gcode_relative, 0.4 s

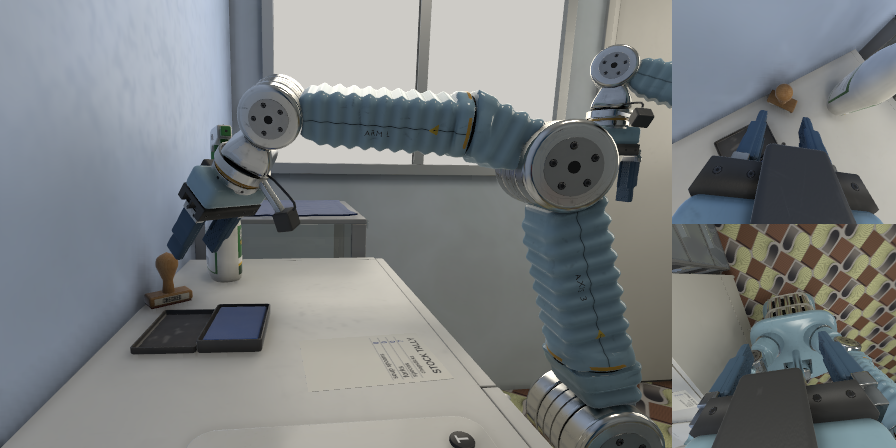R 312 16 158, 0 0 -100, 0 -100 0, 94. L 193 718 98, 39 51 -77, 78 -63 -3, 47. Camera -351 584 218, 98 -11 -17, -11 -99 2

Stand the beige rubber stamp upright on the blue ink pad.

T2 G91 G1 X8.9 Y17.1 Z-4.5 A1.2 B-2.8 C3.9 S44.0
